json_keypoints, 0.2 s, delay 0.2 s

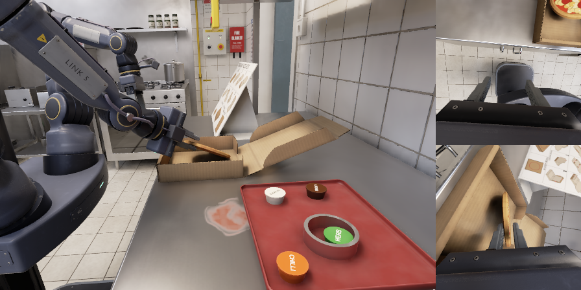R 469 2 956, 59 60 -53, 37 38 85, 18. L 283 220 1001, 14 -14 -98, -1 -99 14, 71. Base. Camera 511 -633 1170, 4 94 -33, 100 -5 -4
{"right": {"points": [397.6, -70.7, 1020.1, 461.7, -5.4, 940.2, 475.7, 9.0, 972.1]}, "left": {"points": [265.9, 236.8, 1118.6, 282.1, 175.1, 1007.3, 283.4, 265.1, 994.7]}, "base": [0.0, 0.0, 0.000]}

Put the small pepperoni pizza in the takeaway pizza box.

{"right": {"points": [399.4, -69.6, 1020.7, 453.4, -14.0, 921.8, 483.2, 16.1, 983.1]}, "left": {"points": [265.6, 236.7, 1118.7, 281.8, 175.0, 1007.4, 283.1, 265.0, 994.8]}, "base": [0.1, 0.0, 0.000]}
